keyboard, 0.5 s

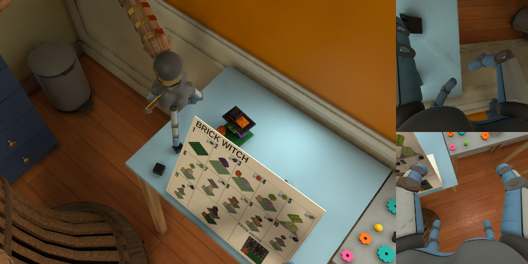R 169 962 93, 45 87 20, -15 29 -94, 195, tips 0 -110 179, 109 0 179, 0 109 179, -109 0 179. L -97 1119 775, 0 97 24, -100 1 -2, 48, tips 0 34 163, 143 0 160, 0 -33 163, -144 0 159. Base. Camera 1198, -2 86 51, 100 2 0

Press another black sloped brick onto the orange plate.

L> f5 x1
